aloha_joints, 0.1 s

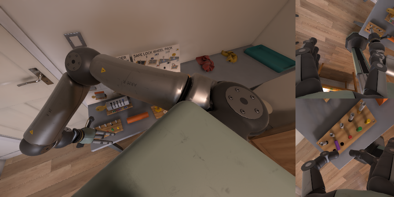R joints 98 -24 -123 82 -75 9 -20, 426 73 71, 13 -31 -94, -84 -54 6, 22, tips 0 -23 129, 23 100 131, 0 18 131, -23 101 130. L joints 160 43 -141 111 -80 43 -131, 454 322 430, 0 0 -100, 0 -100 0, 126, tips 0 76 145, 23 -74 147, 0 -74 147, -23 -74 147. Torso joints 777. Base. Head -41 56. Camera 108 -44 692, 42 -37 -83, -66 -75 0
[2.786, 0.744, -2.465, 1.929, -1.399, 0.759, -2.282, 1.00, 0.000, 0.076, 0.145, 0.023, -0.074, 0.147, 0.000, -0.074, 0.147, -0.023, -0.074, 0.147, 1.707, -0.411, -2.151, 1.434, -1.300, 0.159, -0.347, 0.18, 0.000, -0.023, 0.129, 0.023, 0.100, 0.131, 0.000, 0.018, 0.131, -0.023, 0.101, 0.130, 0.777, 0.000, 0.000, 0.000, -0.722, 0.972]

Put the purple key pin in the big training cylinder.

[2.784, 0.747, -2.466, 1.933, -1.397, 0.755, -2.280, 1.00, 0.000, 0.076, 0.145, 0.023, -0.074, 0.147, 0.000, -0.074, 0.147, -0.023, -0.074, 0.147, 1.646, -0.407, -2.145, 1.404, -1.315, 0.048, -0.498, 0.17, 0.000, -0.021, 0.128, 0.023, 0.103, 0.129, 0.000, 0.018, 0.130, -0.023, 0.102, 0.129, 0.778, 0.000, 0.000, 0.000, -0.722, 0.971]
